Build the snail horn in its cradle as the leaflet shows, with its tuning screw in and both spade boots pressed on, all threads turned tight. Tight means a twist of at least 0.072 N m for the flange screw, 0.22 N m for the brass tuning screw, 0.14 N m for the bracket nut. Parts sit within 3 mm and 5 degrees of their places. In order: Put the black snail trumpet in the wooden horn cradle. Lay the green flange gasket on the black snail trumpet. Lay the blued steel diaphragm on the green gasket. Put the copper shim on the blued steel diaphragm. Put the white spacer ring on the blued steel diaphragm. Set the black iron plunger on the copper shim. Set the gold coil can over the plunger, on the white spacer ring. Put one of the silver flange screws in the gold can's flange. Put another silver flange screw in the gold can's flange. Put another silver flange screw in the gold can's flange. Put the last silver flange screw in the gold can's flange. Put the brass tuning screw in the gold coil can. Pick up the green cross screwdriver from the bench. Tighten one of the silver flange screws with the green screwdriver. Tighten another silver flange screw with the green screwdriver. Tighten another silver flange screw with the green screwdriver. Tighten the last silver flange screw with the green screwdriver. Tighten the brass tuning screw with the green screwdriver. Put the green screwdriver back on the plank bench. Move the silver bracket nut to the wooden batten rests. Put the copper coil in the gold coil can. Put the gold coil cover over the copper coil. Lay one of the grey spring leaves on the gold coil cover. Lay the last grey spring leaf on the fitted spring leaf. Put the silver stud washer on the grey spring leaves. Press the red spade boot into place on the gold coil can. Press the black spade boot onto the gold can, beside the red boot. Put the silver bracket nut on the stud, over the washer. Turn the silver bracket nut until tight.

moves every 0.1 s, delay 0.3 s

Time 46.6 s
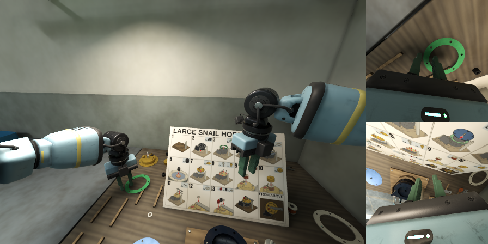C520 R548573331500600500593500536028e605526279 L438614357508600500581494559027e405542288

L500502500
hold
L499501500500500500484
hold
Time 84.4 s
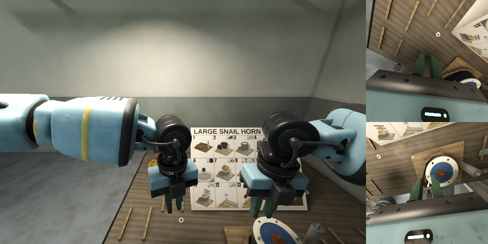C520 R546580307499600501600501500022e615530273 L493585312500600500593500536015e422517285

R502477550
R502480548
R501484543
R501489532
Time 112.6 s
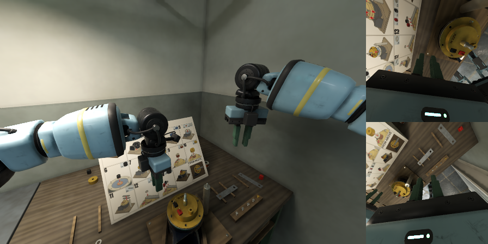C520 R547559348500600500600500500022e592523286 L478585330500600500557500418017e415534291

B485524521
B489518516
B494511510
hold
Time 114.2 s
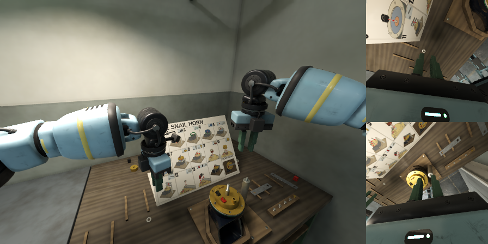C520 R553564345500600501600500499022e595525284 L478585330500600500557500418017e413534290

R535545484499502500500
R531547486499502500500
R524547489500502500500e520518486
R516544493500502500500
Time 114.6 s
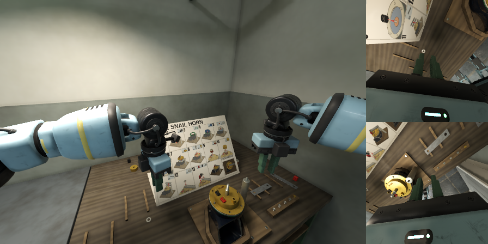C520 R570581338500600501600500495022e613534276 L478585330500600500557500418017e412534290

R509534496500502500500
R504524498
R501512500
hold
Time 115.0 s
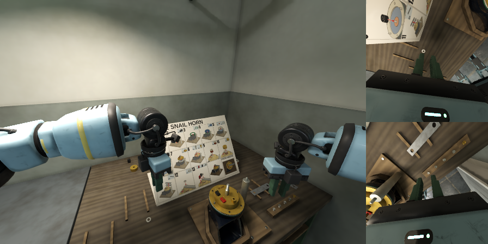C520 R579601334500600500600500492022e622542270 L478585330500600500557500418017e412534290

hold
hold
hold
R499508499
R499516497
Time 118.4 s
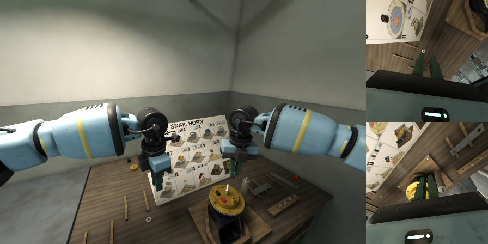C520 R543588345500600500600500491008e596537288 L478584330500600500557500418017e413534289

R500507500
hold
hold
hold
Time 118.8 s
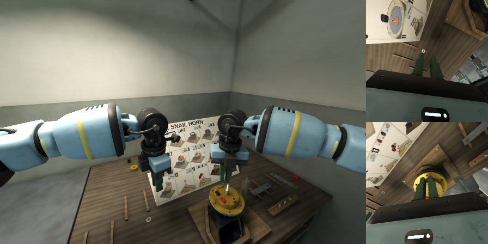C520 R536590341500600500600500491008e592536289 L478585330500600500557500418017e413534290

hold
R500501501
R500502501
R500504500
R500505500
R500504500
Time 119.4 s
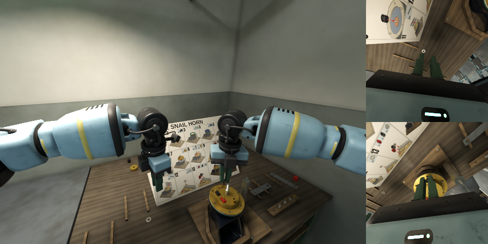C520 R535591341500600500600500491008e592536289 L478585330500600500557500418017e412534290

R500503500
R500503500
R500503500
R500503500
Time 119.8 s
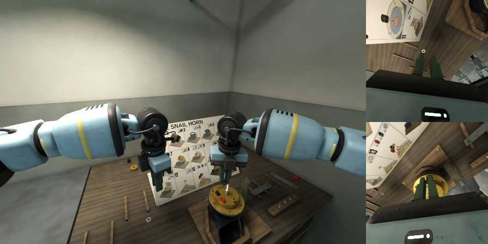C520 R535593341500600500600500491008e592537289 L478585330500600500557500418017e412534290

R500504500
R500505500
R500505500
R500505500
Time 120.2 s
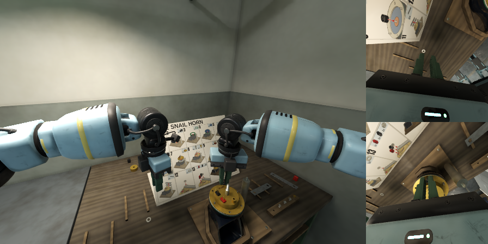C520 R535594341500600500600500491008e592538289 L478585330500600500557500418017e412534290

R500505500
R500504500
R500500500
hold
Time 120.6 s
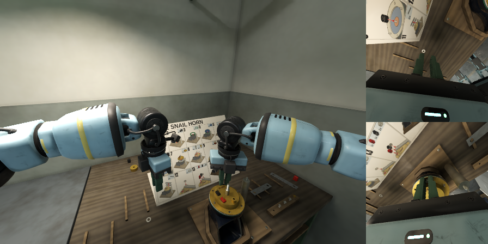C520 R536596341500600500600500491008e593539289 L478585330500600500557500418017e412534290

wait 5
R500500500500500500508
hold
hold
hold
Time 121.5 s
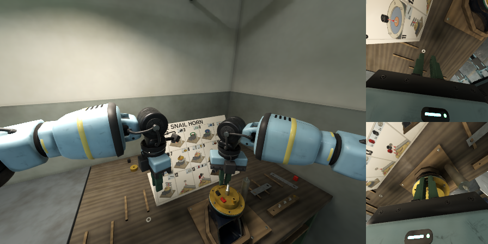C520 R536596341500600500600500491008e593539289 L478585330500600500557500418017e412534290

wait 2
R500491500 L492493500
R503484502500500500505 L482488499
R518484511 L471491498
R535491520 L466500498
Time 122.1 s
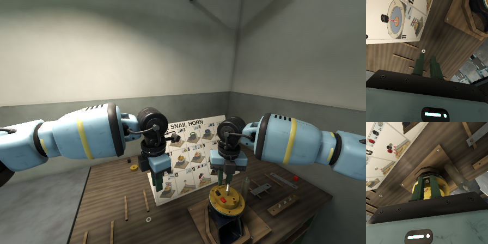C520 R536596341500600500600500491016e593539289 L478584330500600500557500418017e412534290

R548496521 L474507500
R555500515 L486511500
R558503504 L495508500
R558506494
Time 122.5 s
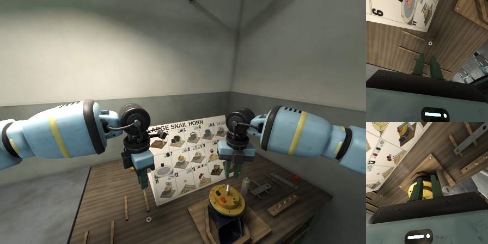C520 R546590347500600500600500491021e595537288 L466582329501600500557500418017e404533286

R554510484
R549514477e539504471
R539520474
R528524476
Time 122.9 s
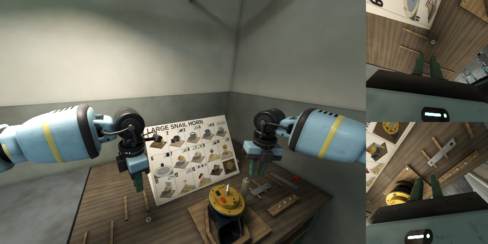C520 R570592347500600500600500491021e607540282 L463585329501600500557500418017e400535285

R517525483
R508519492
R502511497
hold
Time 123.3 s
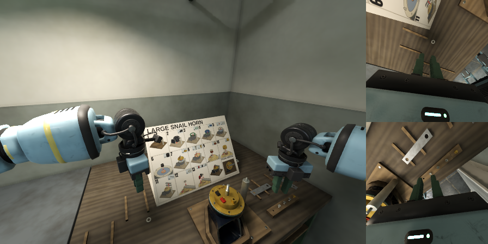C520 R586601337500600500600500491021e622543271 L463585329500600500557500418017e400536285

hold
L500500499
hold
R499501501
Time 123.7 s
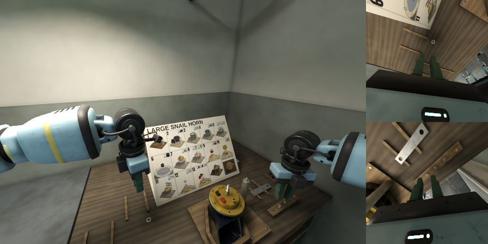C520 R587605336500600500600500491021e624546269 L463585329500600500557500418017e400535285

R499508501
R500515500
R500518500501500500500
R500517500
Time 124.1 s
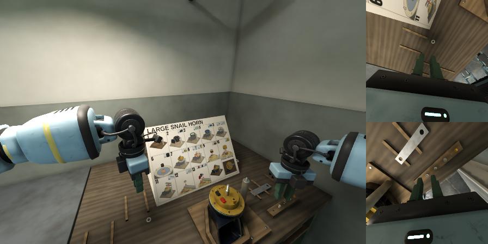C520 R587606336500600500600500491021e624546269 L463585329500600500557500418017e400535285

R500513500
R500507500
R500503500
hold
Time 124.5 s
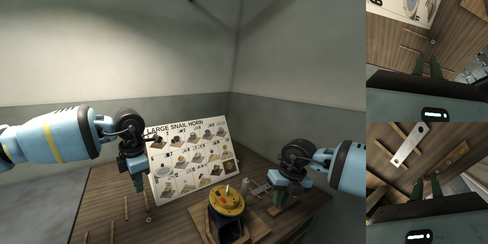C520 R587613336500600500600500491021e624549269 L463585329500600500557500418017e400535285

hold
R500500500500500500486
hold
hold
hold
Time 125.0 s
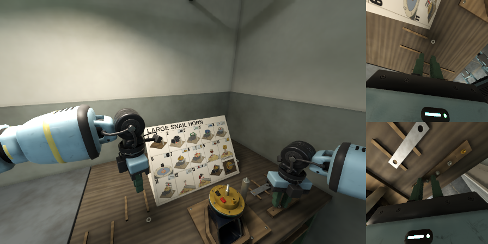C520 R587614336500600500600500491021e624549269 L463585329500600500557500418017e400535285

hold
R500500500500500500497
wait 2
R500492500
R499482500500499500500
R498469502500495500500
R494460505500490500500
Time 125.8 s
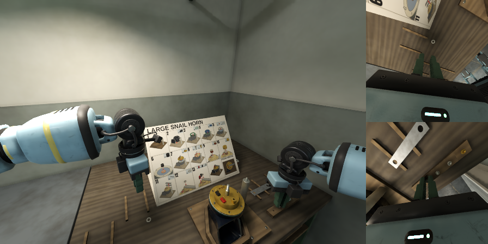C520 R587614336500600500600500491008e624549269 L463585329500600500557500418017e400535285

R482456512500484500500e484480513
R470459518500480499500e473479523
R458467521500478499500e466484527
R451476519500477500500e463488527
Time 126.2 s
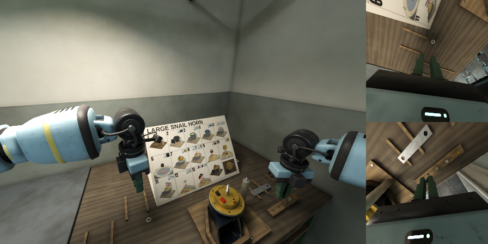C520 R585602337500600501600500499008e623545270 L463585329500600500557500418017e400535285

R446483514500477500500
R443489508500478500500
R442495501500478500500
R442497494500478500500
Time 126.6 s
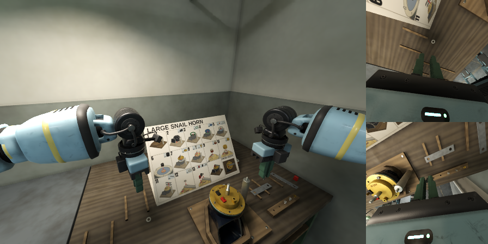C520 R569587345500600500595500531008e610537280 L463584329500600500557500418017e400535285

R443501485500478500500
R446504479500478500500
R458511479500481500500e483499506
R471515482500485500500e490502504
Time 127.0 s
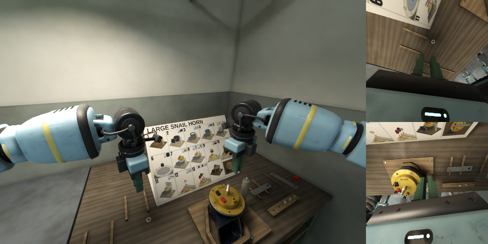C520 R544584346500600500580500560008e594536288 L463585329500600500557500418017e400535285

R485514489500492501500
R495511496
R500505500
R501502501500500500500
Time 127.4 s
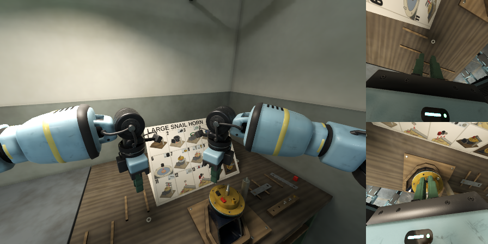C520 R525588337501600500559499580008e587536291 L463585329500600500557500418017e400535285

hold
hold
hold
R501500500500502500500
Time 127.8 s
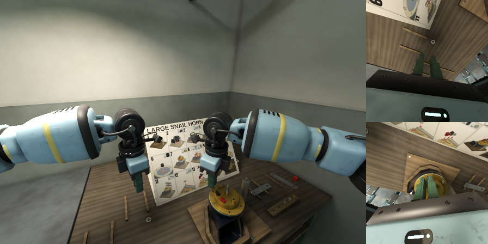C520 R524591336500600500558500582008e587538291 L463585329500600500557500418017e400535285

R501501500500503500500
R501503500
R500505500
R500504500
R500503500
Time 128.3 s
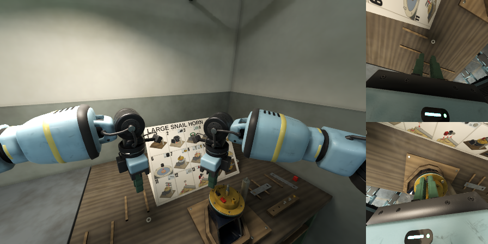C520 R524591336500600500559500580008e587538291 L463585329500600500557500418017e400535285

R500503500
R500503500
R500503500
R500503500
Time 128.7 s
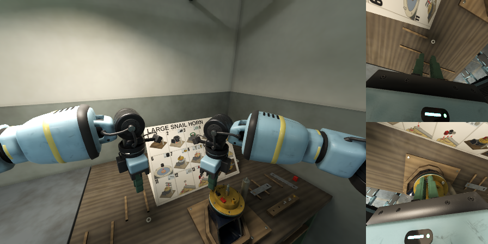C520 R524593336500600500560500580008e587539291 L463585329500600500557500418017e400535285

R500504500
R500505500
R500505500
R500505500
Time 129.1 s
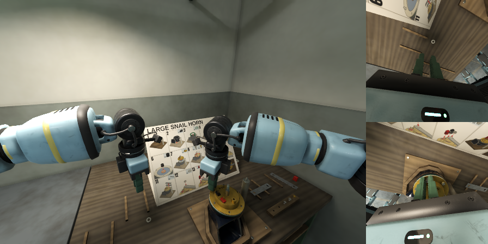C520 R524594336500600500560500580008e587539292 L463585329500600500557500418017e400535285

R500504501
R500500500
hold
hold
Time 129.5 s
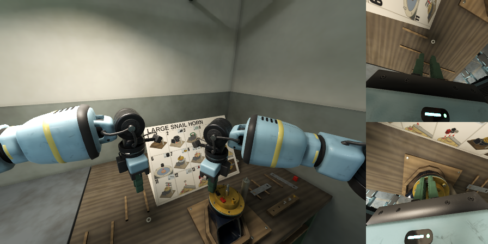C520 R524596336500600500560500580008e587540292 L463585329500600500557500418017e400535285

hold
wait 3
R500500501500500500508
hold
hold
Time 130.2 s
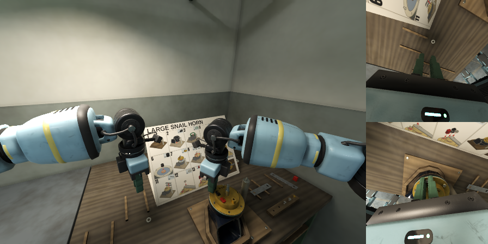C520 R524596336500600500560500580008e587540292 L463585329500600500557500418017e400535285

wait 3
R500490500
R503480501500501500505
R518472511500502500500
R536472521500504500500
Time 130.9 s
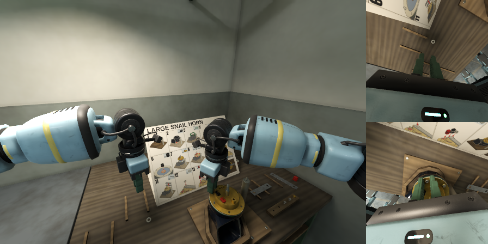C520 R524596337500600500560500580016e587541292 L463585329500600500557500418017e400535285

R551478524500505500500
R560487522500505500500
R564496515500505500500
R565501508500505499500
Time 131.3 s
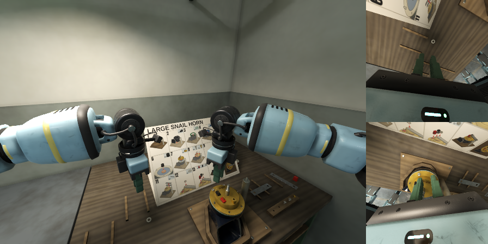C520 R532586341500600500562500578021e590536290 L463585329501600500557500418017e400535285

R565506500500505499500e535502480
R565511493501505500500
R561518486501505500500
R556525482500505500500
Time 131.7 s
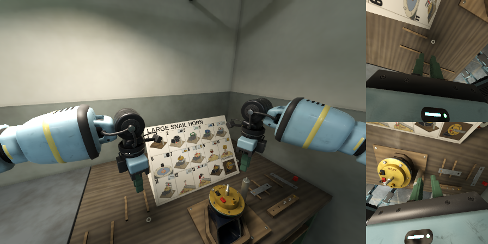C520 R562583348500600500569500573021e606537282 L463585329500600500557500418017e400535285

R543533482500504500500
R531538484500504499500
R517534489500503499500
R507525495500502500500
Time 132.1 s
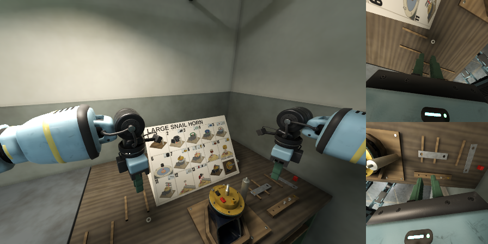C520 R585590343500600501573500568021e619541274 L463585329500600500557500418017e400535285

R501513499
hold
hold
hold
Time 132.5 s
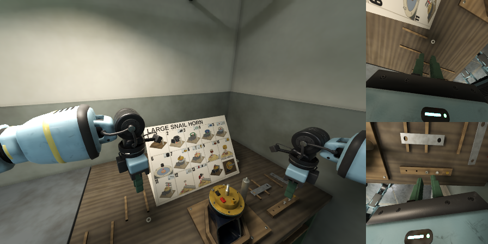C520 R594604338500600501576499565021e626548267 L463585329500600500557500418017e400535285

R500507500
R500515500499501500500
R500519500
R500518500
R500513500
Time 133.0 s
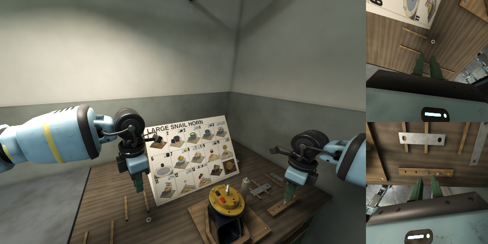C520 R594606338500600501576499565021e626548267 L463585329500600500557500418017e400535285

R500507500e500500500
R500503500e500496499
Re500499500
hold
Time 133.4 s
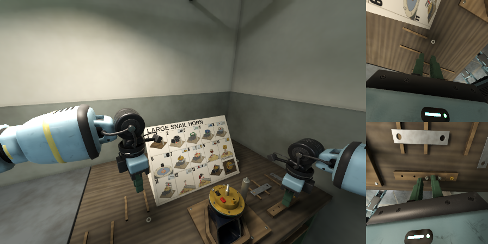C520 R594614338500600500577500564021e625551268 L463585329500600500557500418017e400535285

R500501500500500500486
hold
hold
hold
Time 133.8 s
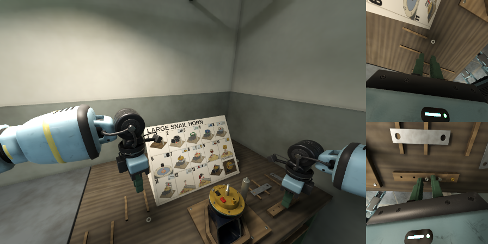C520 R594614338500600499577500564021e625551268 L463585329500600500557500418017e400535285

hold
R500500500500500500497
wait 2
R500491500
R499479499
R496465495500505500500
R490457488500511500500
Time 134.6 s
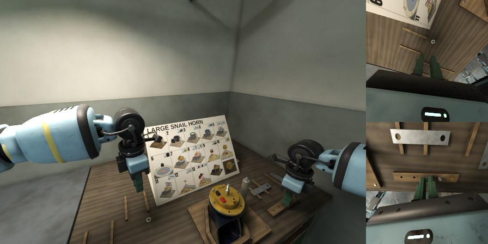C520 R594614338500600500577500564008e625551268 L463585329500600500557500418017e400535285

R477458477500516500500
R463465467499519500500e504483491
R452476464499520500500e498485499
R444484467499520500500e492488507
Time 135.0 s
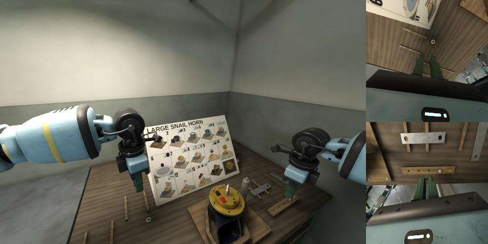C520 R592601336500600500582500558008e626546266 L463585329500600500557500418017e400535285

R439491473499520501500e484489516
R436494480500520501500e476488523
R434497487499520500500e467486529
R434499494499520500500
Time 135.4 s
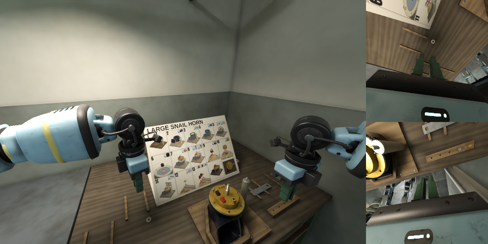C520 R573589321500600500595500532008e626540266 L463585329500600500557500418017e400535285

R442502501500518501500
R454506504500515501500
R475508504500509501500
R492509502
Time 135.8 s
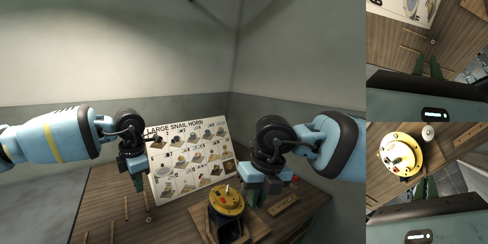C520 R546587315501600500600499503008e612534277 L463585329500600500557500418017e400535285

hold
R501502500
hold
hold
